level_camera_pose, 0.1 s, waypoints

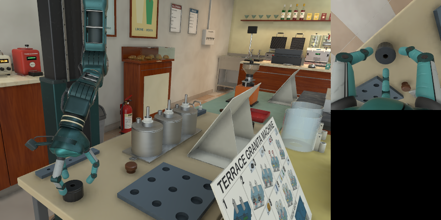R -240 396 573, 0 100 1, 22 -1 98, 69, tips 0 -43 152, 37 22 153, -37 21 152. Base. Camera 1246, 1 29 96, 100 -5 0
R440599393500600501522499598069t500500500i500500500m500500500 B500500500

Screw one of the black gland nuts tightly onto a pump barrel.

R440603393500600500521500598069m500501500
